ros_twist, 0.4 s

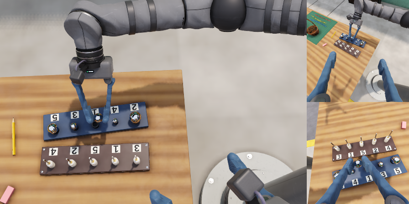R 665 -46 115, -13 62 -78, 98 20 0, 24. L 411 124 410, 48 -46 -74, -80 -59 -15, 124. Camera 459 202 912, 8 -37 -93, -98 -18 -1

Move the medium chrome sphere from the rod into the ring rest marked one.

right_twist: {linear: {x: 0.051, y: -0.087, z: -0.067}, angular: {x: -0.01, y: 0.01, z: -0.24}}
right_gripper: {position: 0.000}
left_twist: {linear: {x: 0.000, y: 0.000, z: 0.000}, angular: {x: 0.00, y: 0.00, z: 0.00}}
left_gripper: {position: 0.124}
